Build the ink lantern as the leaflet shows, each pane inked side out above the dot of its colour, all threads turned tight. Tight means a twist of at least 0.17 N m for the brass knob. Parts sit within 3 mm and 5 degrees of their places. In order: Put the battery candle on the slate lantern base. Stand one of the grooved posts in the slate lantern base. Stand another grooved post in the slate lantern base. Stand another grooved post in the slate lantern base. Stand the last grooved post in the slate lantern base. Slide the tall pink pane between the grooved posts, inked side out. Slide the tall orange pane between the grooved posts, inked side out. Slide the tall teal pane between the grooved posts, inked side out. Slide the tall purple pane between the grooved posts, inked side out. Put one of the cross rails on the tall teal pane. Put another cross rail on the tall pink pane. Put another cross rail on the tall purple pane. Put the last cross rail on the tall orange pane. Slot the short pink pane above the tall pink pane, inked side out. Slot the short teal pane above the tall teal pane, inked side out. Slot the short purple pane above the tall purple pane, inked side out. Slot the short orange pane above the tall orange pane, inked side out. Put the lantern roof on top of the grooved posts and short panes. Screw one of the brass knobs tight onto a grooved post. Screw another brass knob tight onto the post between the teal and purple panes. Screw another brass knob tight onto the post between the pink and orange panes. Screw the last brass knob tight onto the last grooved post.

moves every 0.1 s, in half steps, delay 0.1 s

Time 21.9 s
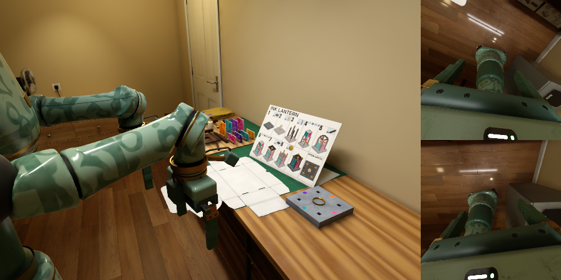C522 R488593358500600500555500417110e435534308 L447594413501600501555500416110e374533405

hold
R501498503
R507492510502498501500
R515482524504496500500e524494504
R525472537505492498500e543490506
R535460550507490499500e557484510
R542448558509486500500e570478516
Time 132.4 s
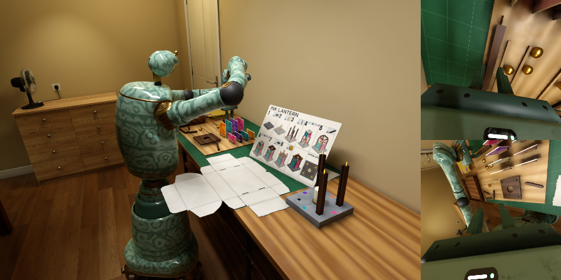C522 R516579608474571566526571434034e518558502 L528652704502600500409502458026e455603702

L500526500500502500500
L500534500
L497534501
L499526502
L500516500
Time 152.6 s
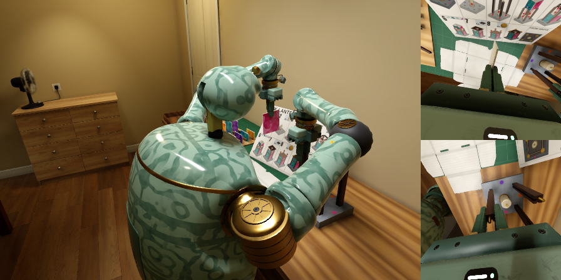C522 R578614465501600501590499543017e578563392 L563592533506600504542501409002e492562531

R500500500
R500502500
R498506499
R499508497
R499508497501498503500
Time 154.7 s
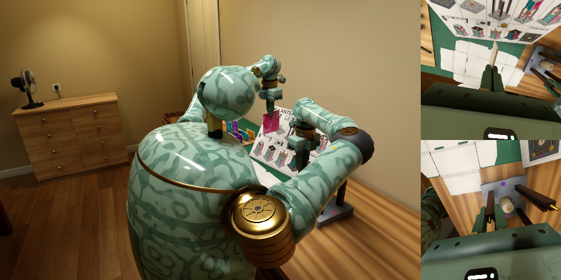C522 R579622465500600501590500544017e580568392 L563592533506600504542501409002e492562531

hold
hold
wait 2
R501500498500500500517
hold
hold
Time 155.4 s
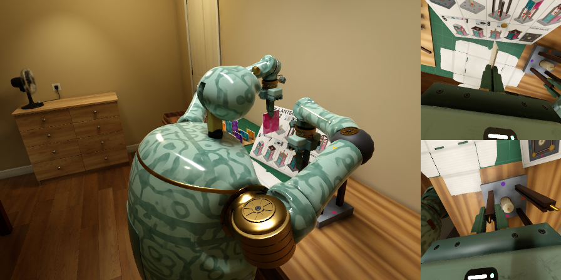C522 R579622465500600501590500544034e580568392 L563592533506600504542501409002e492562531

R498498499
R498484499 L502488490
R498456499 L511470470
R498430499 L523462444
R502412496 L533474416
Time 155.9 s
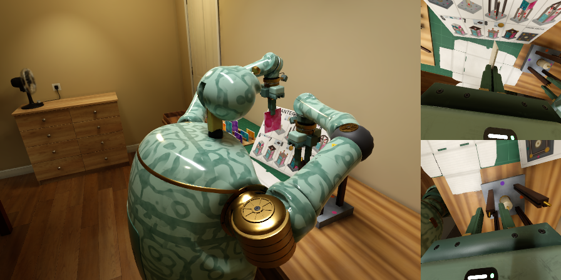C522 R579614465500600501590500544034e579564392 L566587527506600504542501409002e495558529

R506414487500490500500 L540490395
R516432468500474500500 L544500386
R528466442500456500484 L547502385499500497500
R539504417500438500500 L548504383
R548530401500424500500 L548504383
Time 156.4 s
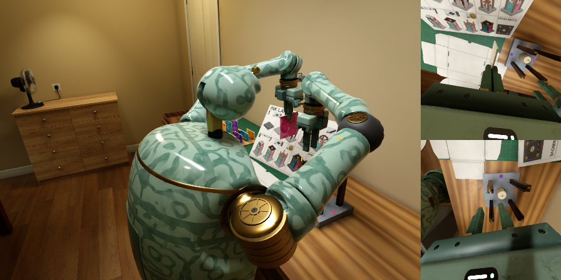C522 R584601454500600501572499569018e584559382 L578587498507600504542501409002e509551520

R552540394498418499500 L548502383
R551544391498416499500 L548502383
R551546391497416501500 L545502384499500497500e568488436
R551546389497416501500 L548502383e566494431
R553544390498416499500 L547502385
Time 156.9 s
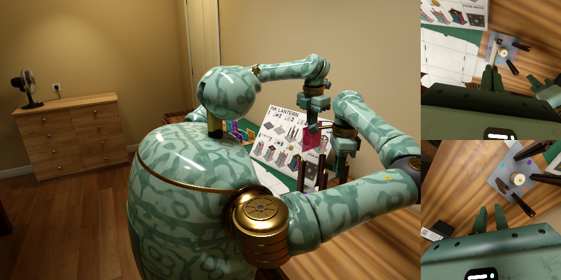C522 R598612426500600500504500600018e597577356 L590587467507600504542500409002e526546503

R552544392498416499500e509560406 L543506394
R551546391497416501500e500544402 L535510411499500497500
R551546391497416501500e492546405 L524514436
R552544394497416501500e485546410 L513514466
R549542395498418499500e479540414 L505510489
